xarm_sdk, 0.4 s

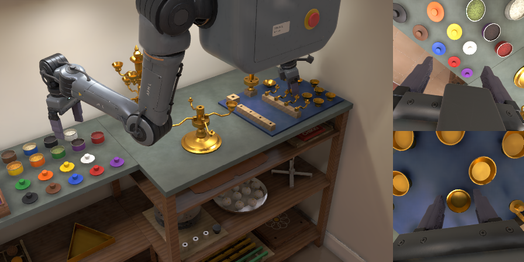R 360 -522 33, -12 -23 -97, -88 47 0, 55. L 460 400 170, 0 0 -100, 57 -82 0, 94. Base. Camera -722 682 898, 70 -45 -56, -56 -82 -3
right.set_servo_cartesian([360.2, -522.4, 32.7, -180.0, -14.8, -117.9])
right.set_gripper_position(493)
left.set_servo_cartesian([459.6, 400.2, 169.6, 179.7, 0.1, 34.8])
left.set_gripper_position(850)
base.move(0.0, 0.0, 0.0)

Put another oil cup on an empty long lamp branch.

right.set_servo_cartesian([360.2, -522.5, 32.8, -179.6, -14.9, -118.0])
right.set_gripper_position(276)
left.set_servo_cartesian([459.5, 400.3, 169.6, 179.7, 0.1, 34.8])
